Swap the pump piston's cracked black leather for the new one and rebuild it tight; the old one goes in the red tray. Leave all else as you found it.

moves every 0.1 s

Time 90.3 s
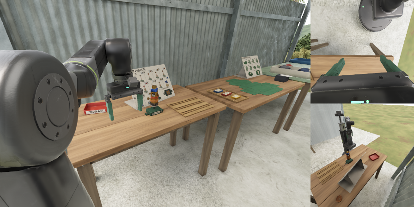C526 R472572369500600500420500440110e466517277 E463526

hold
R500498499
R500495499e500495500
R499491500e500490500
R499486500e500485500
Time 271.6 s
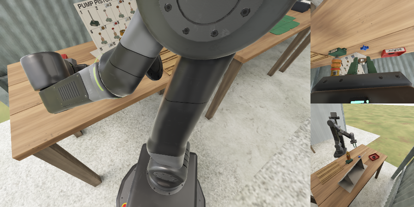C552 R430592356486567573402500480025e510506284 E511551

B536471521
B532474518
B529477516
B525480514
B521484512
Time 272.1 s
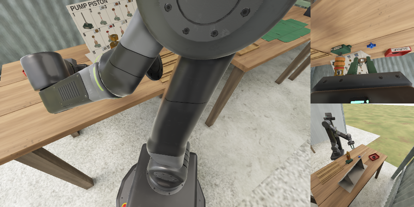C552 R430592356485567573402500480025e510506284 E511551

B516487509
B511490506
B507494504
hold
hold
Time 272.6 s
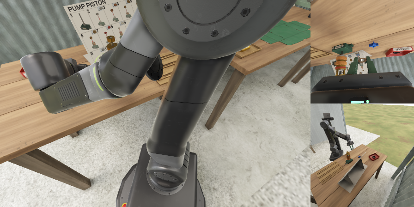C552 R430592356485567573402500480025e512506285 E511551

hold
hold
hold
R501505500
R501513500
R501525500
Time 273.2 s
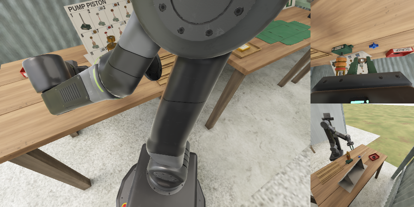C552 R430594356486567573402500480025e510506286 E511551

R501535500
R500541501
R500542501
R501535500
R501526499
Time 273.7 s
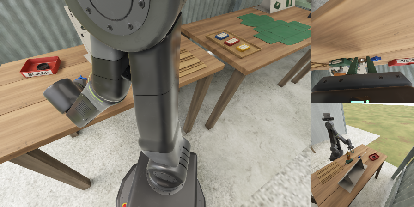C552 R430614356486567573402500481025e495508291 E511551

R501516499
R501510500500500500518
hold
R501501500
hold
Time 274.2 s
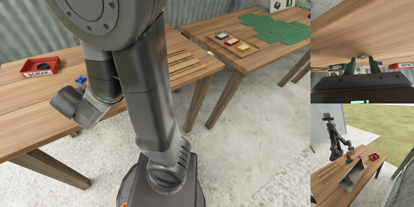C552 R430619356486567573402500481043e491509293 E511551

hold
hold
R500493501
R498486503500500500529
R492483510501499501500
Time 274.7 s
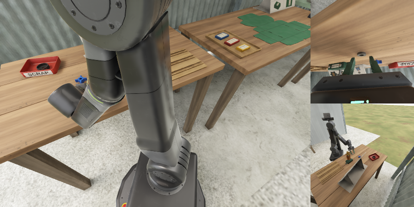C552 R430616356486567573402500480043e493508292 E511551

R484484519502497501500
R474490530503496501500
R466496537503496501500
R465499539503495500500
R469500535503495501500
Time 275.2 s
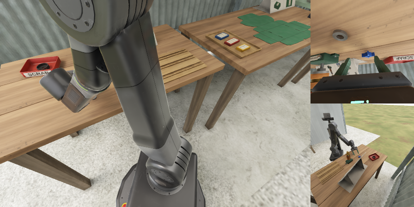C552 R415612372480564574403500474072e484511299 E511551

R478501525503497501500
R487502515502498501500
R495501506
hold
hold
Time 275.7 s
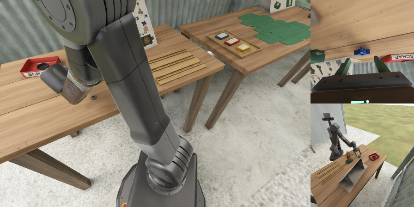C552 R409613379477562575404500471072e479513304 E511551

hold
hold
R499506504
R498512508
R498514508
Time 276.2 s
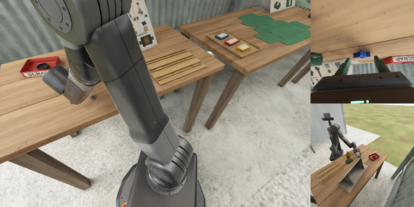C552 R408616381477562575404500471072e476515306 E511551

R500512504
R501507501
hold
hold
R501499500500500500460
R501500500500500500460
